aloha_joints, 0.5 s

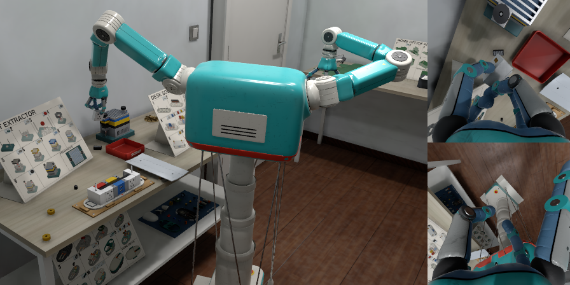R joints 86 77 -55 122 112 -101 -112, 353 -273 359, 0 0 -100, -100 0 0, 19, tips 0 -16 123, 93 0 111, 0 16 123, -96 0 108. L joints 33 136 -88 109 -53 34 -68, 151 689 191, 12 11 -99, 83 -56 4, 0, tips 0 -18 98, 17 0 124, 0 -19 87, -16 0 124. Torso joints 493. Base. Camera -1555 -253 912, 89 21 -41, 25 -97 4
[0.569, 2.372, -1.535, 1.907, -0.919, 0.589, -1.182, 0.00, 0.000, -0.018, 0.098, 0.017, 0.000, 0.124, 0.000, -0.019, 0.087, -0.016, 0.000, 0.124, 1.502, 1.344, -0.967, 2.132, 1.962, -1.766, -1.961, 0.15, 0.000, -0.016, 0.123, 0.093, 0.000, 0.111, 0.000, 0.016, 0.123, -0.096, 0.000, 0.108, 0.493, 0.000, 0.000, 0.000]

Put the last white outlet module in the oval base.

[0.573, 2.310, -1.291, 1.982, -1.157, 0.803, -1.509, 0.00, 0.000, -0.022, 0.090, 0.011, 0.000, 0.121, 0.000, -0.019, 0.091, -0.009, 0.000, 0.121, 1.501, 1.345, -0.967, 2.133, 1.962, -1.765, -1.961, 0.15, 0.000, -0.016, 0.123, 0.096, 0.000, 0.108, 0.000, 0.016, 0.123, -0.096, 0.000, 0.109, 0.493, 0.000, 0.000, 0.000]
